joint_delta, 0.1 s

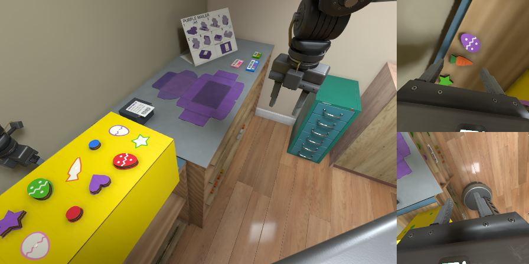R joints 141 48 -130 120 -75 28 28, 436 -364 349, 0 0 -100, -81 -59 0, 50. L joints 91 31 -125 52 -51 21 -88, 678 408 84, 15 -8 -99, -47 -88 0, 86. Torso joints 759. Base. Head -18 47. Camera 126 -25 675, 65 -21 -73, -31 -95 0

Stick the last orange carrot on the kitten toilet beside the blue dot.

R500499500499500500500500 L473488500469520504499500 B500500500
